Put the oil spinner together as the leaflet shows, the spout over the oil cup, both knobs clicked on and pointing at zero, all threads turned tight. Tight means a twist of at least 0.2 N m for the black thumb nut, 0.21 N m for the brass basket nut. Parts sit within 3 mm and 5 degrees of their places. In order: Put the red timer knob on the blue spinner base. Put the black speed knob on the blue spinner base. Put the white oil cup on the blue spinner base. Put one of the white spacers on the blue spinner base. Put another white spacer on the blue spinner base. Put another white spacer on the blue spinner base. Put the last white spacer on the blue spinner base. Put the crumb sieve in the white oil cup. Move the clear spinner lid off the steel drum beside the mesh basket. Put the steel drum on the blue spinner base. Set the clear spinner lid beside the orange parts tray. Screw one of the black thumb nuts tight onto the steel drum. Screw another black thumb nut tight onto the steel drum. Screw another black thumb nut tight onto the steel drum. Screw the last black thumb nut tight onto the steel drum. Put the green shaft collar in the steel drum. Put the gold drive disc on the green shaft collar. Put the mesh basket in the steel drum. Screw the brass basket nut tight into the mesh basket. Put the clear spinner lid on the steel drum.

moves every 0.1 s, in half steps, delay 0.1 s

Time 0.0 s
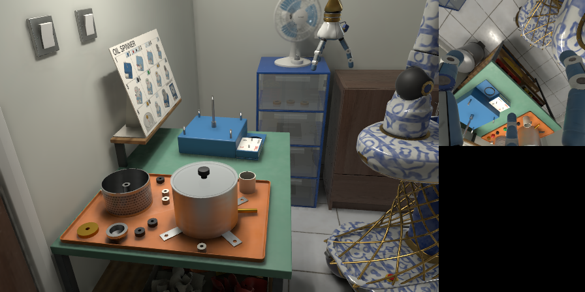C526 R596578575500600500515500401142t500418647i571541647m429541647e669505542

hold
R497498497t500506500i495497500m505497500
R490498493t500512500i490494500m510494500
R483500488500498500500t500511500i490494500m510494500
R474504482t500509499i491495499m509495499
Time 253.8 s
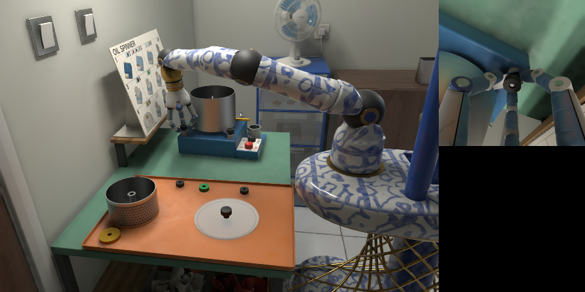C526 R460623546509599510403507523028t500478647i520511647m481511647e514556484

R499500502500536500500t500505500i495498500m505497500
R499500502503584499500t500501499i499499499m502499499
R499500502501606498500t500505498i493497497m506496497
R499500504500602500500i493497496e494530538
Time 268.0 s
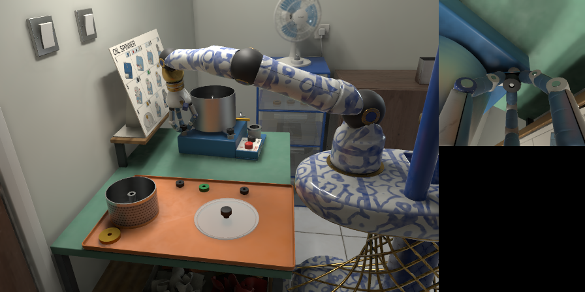C526 R460623546508599511402506516023t500480647i518510647m484509647e513557483

Rt500515493i483490490m517491490
Rt500525487i471483480m527484480
R500500500500502500500t500525486i470483479m528484479
R500500500500514500500
R500498500501524498500i471482479
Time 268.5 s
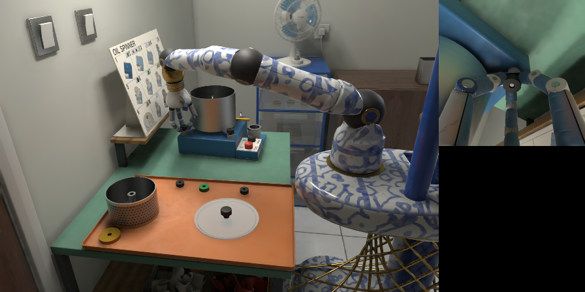C526 R460623546508599510402506518019t500483646i517510646m485507646e513557484

R500498500501522498500m527485481
R500498500500514500500i470483479
R499498497502508501500
R499498497502508501500t500527484i465482474m529482477
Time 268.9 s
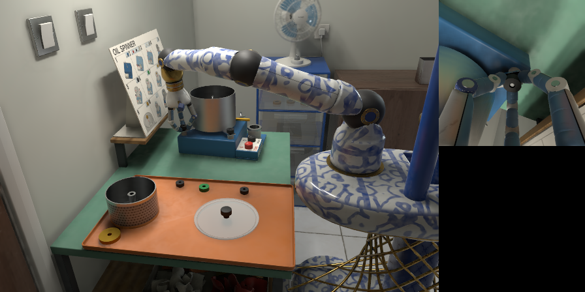C526 R460623547510599509405507531019t500483646i518508646m487509645e513558485

R499498497500508500500t500530481i462481470m532480473
R498498499500508500500t500532478i460479466m534479469
R499498497500508500500
R499498497500510500500
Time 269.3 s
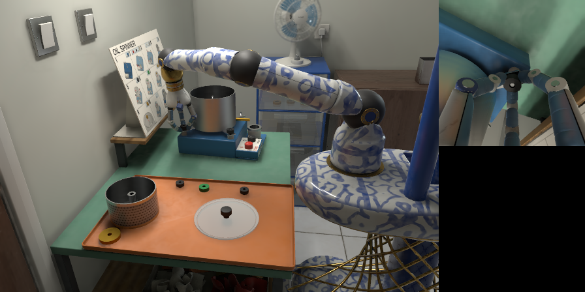C526 R460623547510599509407507537018t500483646i518508646m487508645e513558486

R499498497500510500500
R498498499500508500500
R498498499500508500500
R499498497501508498500
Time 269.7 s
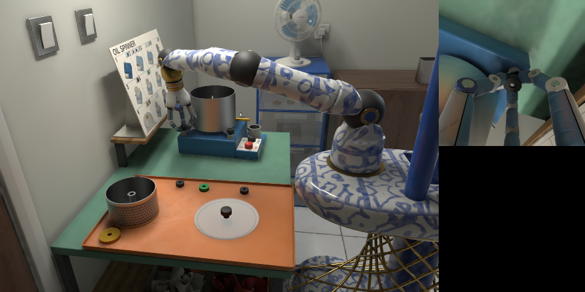C526 R460623547511599507410507542018t500483646i518508646m487508645e513559487

R499498497503510499500
R499498497502510501500
R499498497500508500500t501531479i460480467m533479470
R498498499500508500500
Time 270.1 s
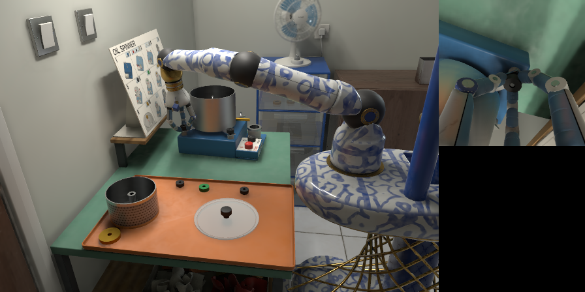C526 R460623547511599507413507548018t500483646i518508646m487508645e513559487

R498498499500510500500
R499498497500510500500t501531479i459480466
R499498497500508500500
R498498499500508500500
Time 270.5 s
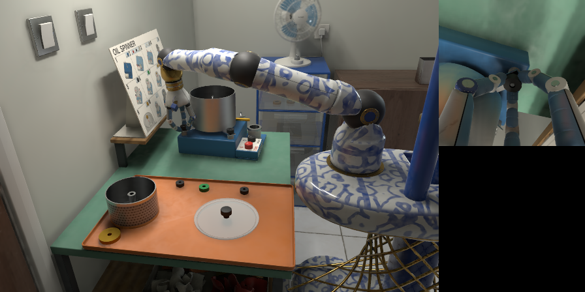C526 R460623547512599506416507553018t500483646i518508646m487508645e513560488

R498498499501508498500
R498498499501508498500
R498498499500510500500
R498498499502510501500t501532479i459481466m533478470
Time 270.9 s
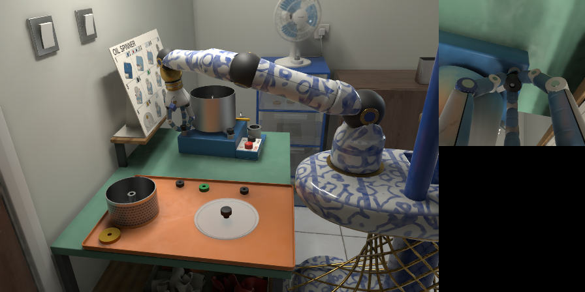C526 R460623547513599505419507558018t500483646i518508646m487508645e513560489

R498498499502510501500t501532479
R498498499500508500500t501531478
Rt501531479
Rt501531479
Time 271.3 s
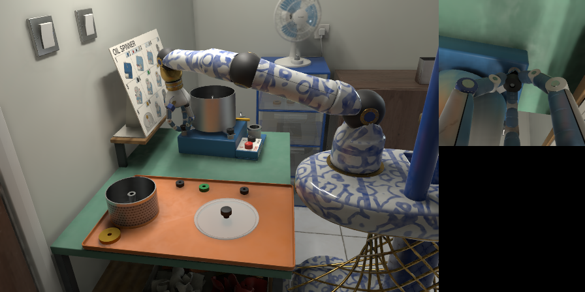C526 R460623547513599505422507563018t500483646i518509646m487508645e513560489

Rt501531479
Rt501531478
R498498499500502500500t501531478
R498498499500506500500t501531478
R496498499503508499500t502531479i459481466
R496498499503508499500t502531479m532478470
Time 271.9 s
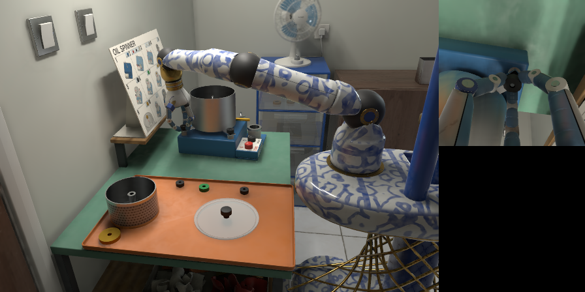C526 R460623547513599504424507564018t500483646i518509646m487508645e513561489

R498498499500508500500t502531478
R498498499500510500500t502531478
R498498499500510500500t502531478i459482466
R498498499500510500500t502531479
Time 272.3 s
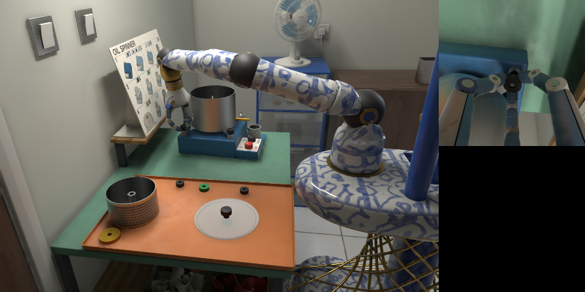C526 R460623547513599504428507569018t500483646i518508646m487508645e513561490

R496498499500510500500t502531479
R496498499501510498500t502531479
R496498499501510498500t502531479
R498498499502510501500t502531479i458483466
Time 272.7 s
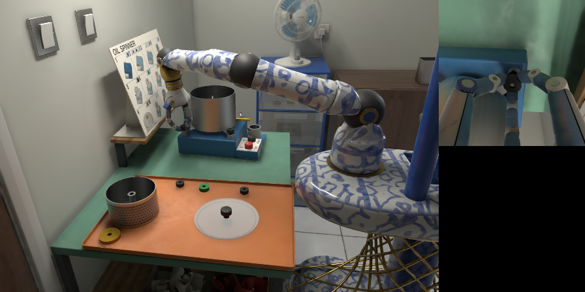C526 R460623547514599503432507573018t500483646i518508646m487508645e513561491

R498498499502510501500t502532479
R498498499501510498500t502531479m532477471
R496498501501510498500t502531479
R496498501500510500500t502531479i457484466
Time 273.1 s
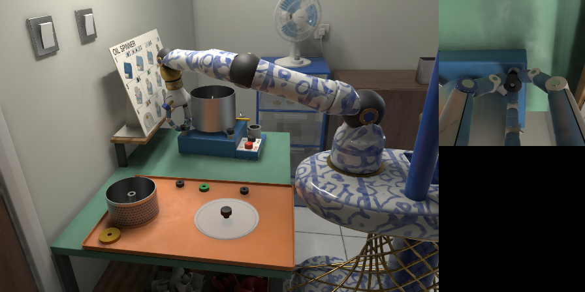C526 R460623547513599502436507577018t500483646i519507646m488508645e513562491

R498498499500512500500t502532479m531477471
R496498499503512499500t502532478i456486465
R496498499503510499500t502532478m531476471
Rt502532478
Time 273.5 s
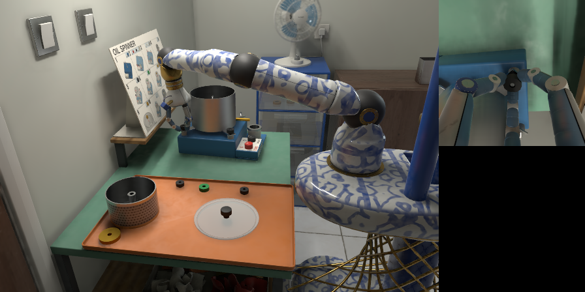C526 R460623547513599501441507581019t500483646i519506646m488509645e513562491

Rt502532479
R496498501501504498500t503532479i455487465m530475471
Rt503532479
Rt503532478
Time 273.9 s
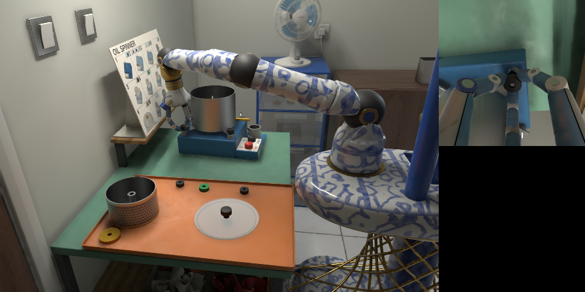C526 R460623547513599501442507581019t500483646i519506646m488508645e513562492

R496498499503502499500t502525485i462487473m524480480
R496498499503496499500t501509496i486496494m509493495
R496498499501492498500t500499500i501500500m500501500e499508497
Rt500499500i501500500m499501500
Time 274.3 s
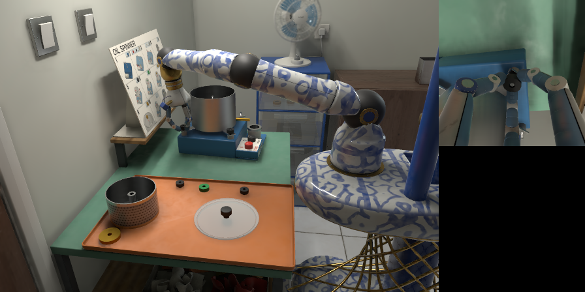C526 R460623547513599501440507580020t500481646i519507646m487508646e512562492

R499500497500498500500t500499500i502500500m499501500
Rt500499499i502501500m499501499
Rt500496499i505503500m495503499
Rt500494499i503504500m493504500
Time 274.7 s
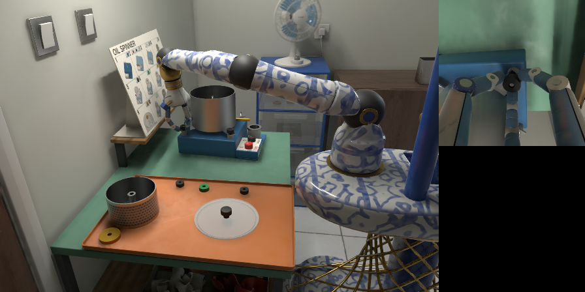C526 R460623546513599502439507579026t500479646i521508646m484510646e512562491

Rt500495500i501504500m493504501
R499496502m496502501
R499478502i499502500
R500454500
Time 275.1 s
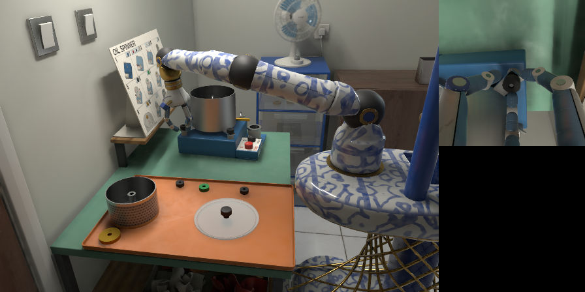C526 R460623546514599502439507579036t500473646i523512646m477514646e513562492

R501422498i500501500
R501402498
R504392495
R505398485500500500500t500501500m500499500
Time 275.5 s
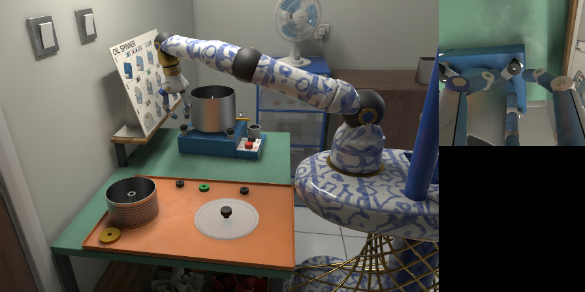C526 R460605546513599502439507579037t500473646i523513646m477514646e516556498

R509424465t500502500i496498499m504497499
R515454444499500502500t500501500i499500500m500499500e505456424
R524490417499498504500t500503499i495497498m504498498
R535518402499498504500t500499501i501501501m498501501
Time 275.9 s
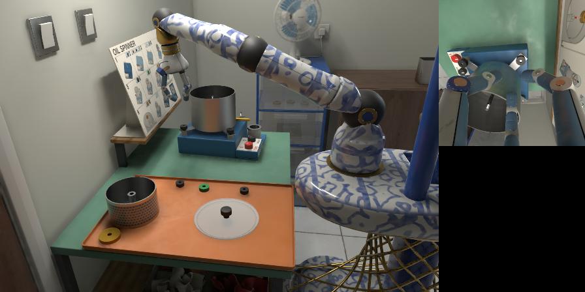C526 R462592537512599502439506579033t500475646i521512646m479512646e518547484

R542542398499498502500t500499501i502501501
R546554401499498502500e536472373
R549558402501498503500m499501500
R555558406501498504500
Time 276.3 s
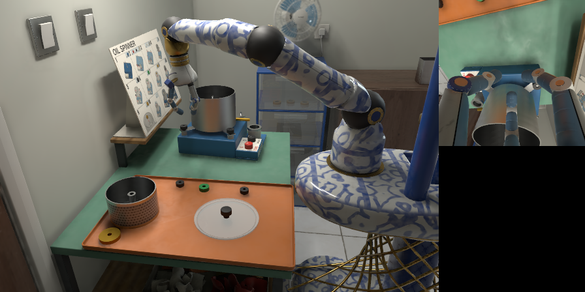C526 R471601516508600501437504578035t500474647i522513647m478513647e526539457

R560560410
R563560413499498502500e555486417
R566562416499498502500e558490422
R569560419499498504500e563488432
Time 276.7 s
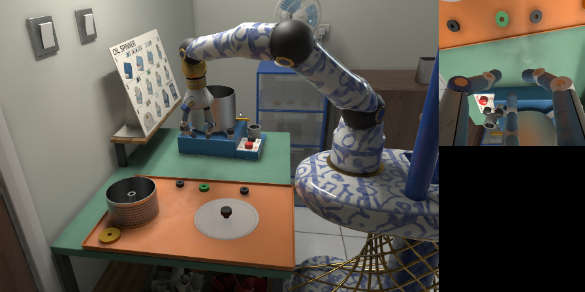C526 R483614497505600501436502577036t500474647i522513647m477513646e538535438

R574560425499498504500e565488441
R577560428e565490447
R575558433499500502500e562492455
R570556442499500504500e556494463
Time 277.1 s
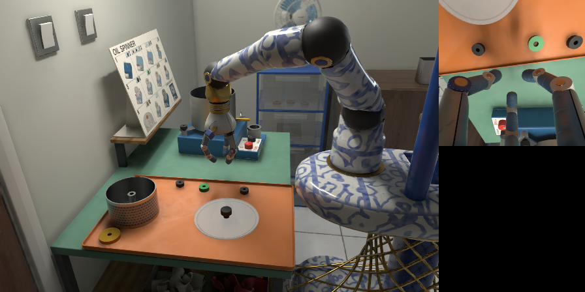C526 R498627481502600501435501576036t500474647i522513647m477513646e552532427

R557546457e542498473
R541536471e526500483
R521520486500498500500e511500493
Re503500499
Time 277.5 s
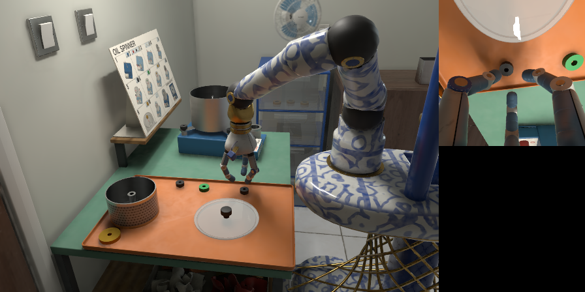C526 R509637473500600500435500576036t500474647i522513647m477513646e559532422

hold
hold
hold
hold
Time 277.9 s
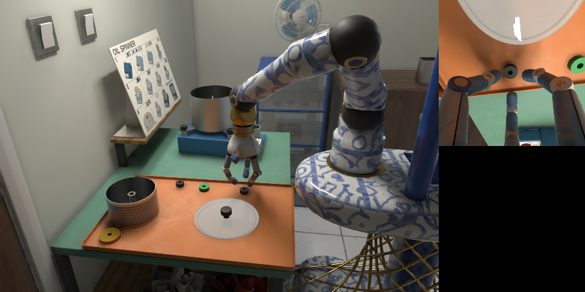C526 R509637473500600500435499576036t500474647i522513647m477513646e559532422

R503510499
R503522497
R501532496
R501534498t500503500i497498500m502499500
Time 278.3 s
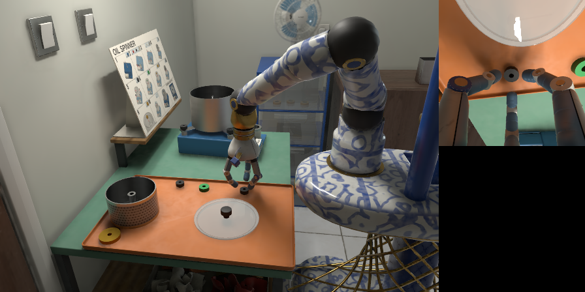C526 R510641472500600501434500575036t500474647i522513647m477513646e557534422

R503528499t500506500i495497500m504498500
R502520501
R500510500t500506500i495497500m504498500
R500504500t500505500i495497500m504498500
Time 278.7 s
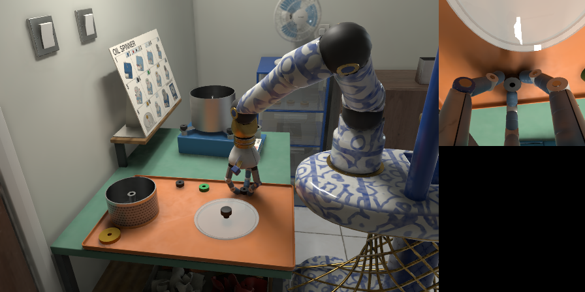C526 R510645472500600501434500576025t500480647i518510647m481511646e554535422

Rt500506500i495497500
R500500500498500499500t500502499i497498498m502499499
Rt500506496i491495495m507495496
Rt500510494i487492492m512492493
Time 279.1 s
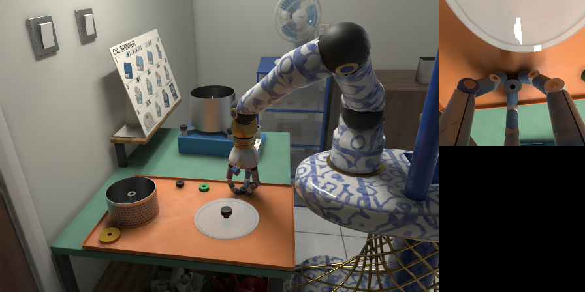C526 R510646472500600500434500576021t500482647i516509647m482511646e554535423

R501496503t500511495i486492492m514492493
R504482508500498500500e509494499
R507464517500494500500
R513444540500484500500i487493493
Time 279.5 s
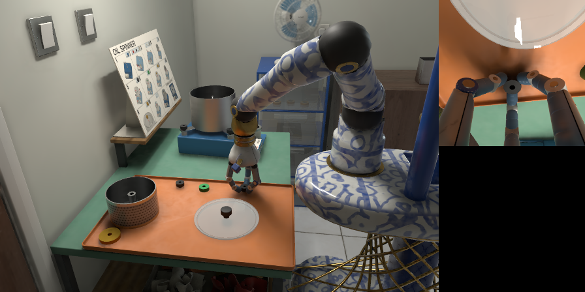C526 R511642473500600500433500574020t500483646i515508646m483510646e555533423

R520430563500476500500
R525422581499470502500e519448552
R528422592501466503500
R527424601502462501500
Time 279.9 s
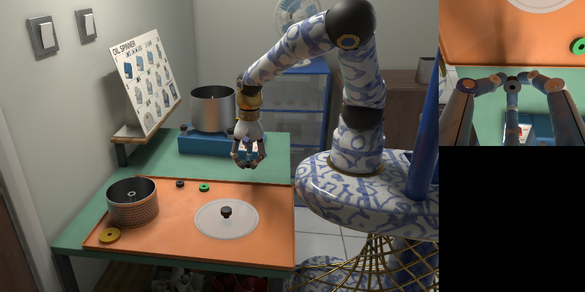C526 R516626489498600499419499559020t500484646i515508646m483510646e560522434

R524428604503462499500
R520428605503462499500e505462571
R517430606502460501500e505468573
R512432609502460501500
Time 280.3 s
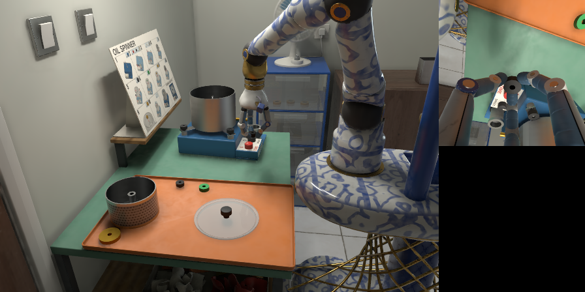C526 R520611510497600498406498533020t500484646i515508646m483510646e562513451

R510432610502460501500
R505434611502458501500
R501438611502458501500e491490581
R495444616501458503500i486494493m513492493e467506571
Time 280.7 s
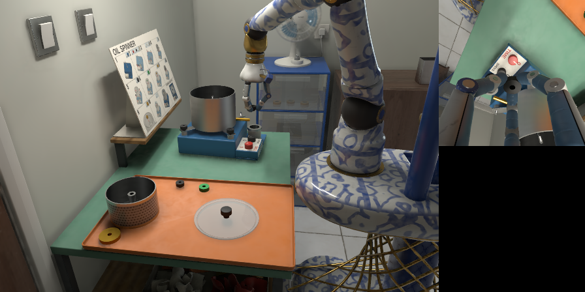C526 R522598534497600497400497504020t500484646i515508646m483510646e563509469

R491452617503458503500e449518570
R488466620503456503500e439528575
R485482621503456503500e436538585
R482512612501460503500e442544586
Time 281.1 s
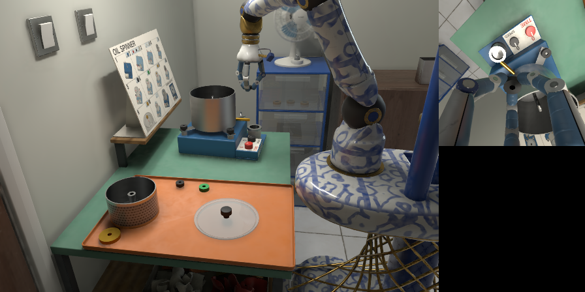C526 R520590559496600497404495472020t500484646i515509646m483510646e550514485

R481542595501466503500e450546581
R483570568503474505500e460542561
R488588546503482505500
R495582524
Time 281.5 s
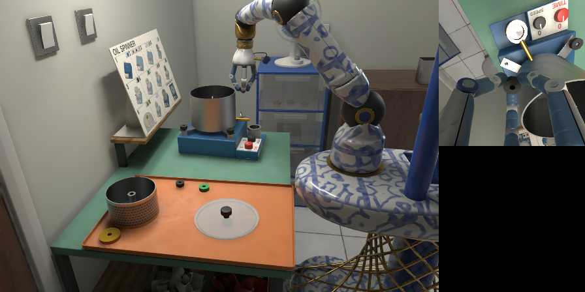C526 R517603574495600496412494453020t500484646i515509646m483510646e541524500

R497564510504498501500
R498536499
hold
hold
